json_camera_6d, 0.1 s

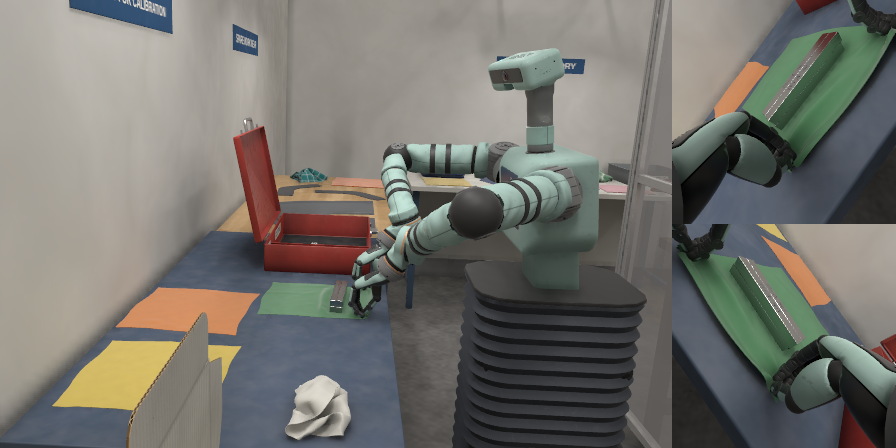R 81 163 1588, -4 97 22, -98 1 -18, 0, tips 14 37 101, 16 48 104, 4 47 103. L 68 206 1401, -4 97 23, 97 9 -23, 0, tips 12 -43 99, 17 -46 103, 3 -45 103. Base. Camera 528, 4 -97 -23
{"right": {"position": [0.081, 0.163, 1.588], "rotation": [0.176, 0.227, -0.958, -0.984, 0.005, -0.180], "gripper": 0.000, "thumb": [0.014, 0.037, 0.101], "index": [0.016, 0.048, 0.104], "middle": [0.004, 0.047, 0.103]}, "left": {"position": [0.068, 0.206, 1.401], "rotation": [0.240, -0.215, 0.947, 0.970, 0.093, -0.225], "gripper": 0.000, "thumb": [0.012, -0.043, 0.099], "index": [0.017, -0.046, 0.103], "middle": [0.003, -0.045, 0.103]}, "base": [0.000, 0.000, 0.000]}

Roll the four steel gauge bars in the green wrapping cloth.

{"right": {"position": [0.080, 0.163, 1.588], "rotation": [0.176, 0.227, -0.958, -0.984, 0.006, -0.179], "gripper": 0.000, "thumb": [0.018, 0.062, 0.087], "index": [0.016, 0.027, 0.094], "middle": [0.004, 0.039, 0.100]}, "left": {"position": [0.067, 0.206, 1.401], "rotation": [0.240, -0.215, 0.947, 0.970, 0.092, -0.225], "gripper": 0.000, "thumb": [0.017, -0.061, 0.089], "index": [0.017, -0.029, 0.094], "middle": [0.004, -0.039, 0.100]}, "base": [0.000, 0.000, 0.000]}
